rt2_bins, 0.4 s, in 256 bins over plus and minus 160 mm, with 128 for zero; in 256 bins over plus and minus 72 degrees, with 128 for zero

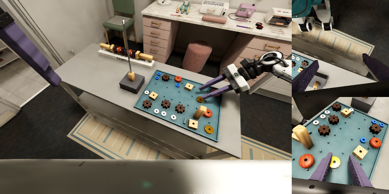R 486 -300 802, 0 67 -74, 100 0 0, 48. L 300 270 1084, 0 0 -100, -11 99 0, 128. Camera 142 0 1257, 57 0 -82, 0 -100 0

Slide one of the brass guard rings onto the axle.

0 115 130 129 128 128 128 159 128 128 128 128 128 128 0
